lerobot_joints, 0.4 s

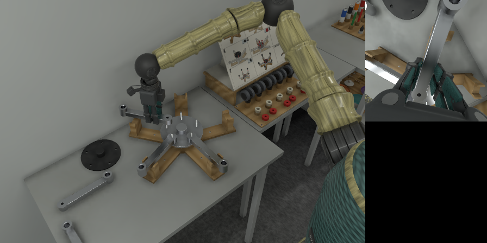R joints 149 64 25 105 -70 -76 41, 665 -512 131, 1 0 -100, -27 -96 -1, 29. Torso joints 532. Camera 501 416 1033, 4 -70 -71, -100 -2 -4
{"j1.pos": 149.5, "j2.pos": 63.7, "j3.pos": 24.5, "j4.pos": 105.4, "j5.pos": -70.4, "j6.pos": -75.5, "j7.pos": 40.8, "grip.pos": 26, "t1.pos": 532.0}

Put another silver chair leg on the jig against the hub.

{"j1.pos": 148.7, "j2.pos": 64.5, "j3.pos": 24.8, "j4.pos": 103.8, "j5.pos": -71.5, "j6.pos": -75.2, "j7.pos": 39.4, "grip.pos": 17, "t1.pos": 532.3}
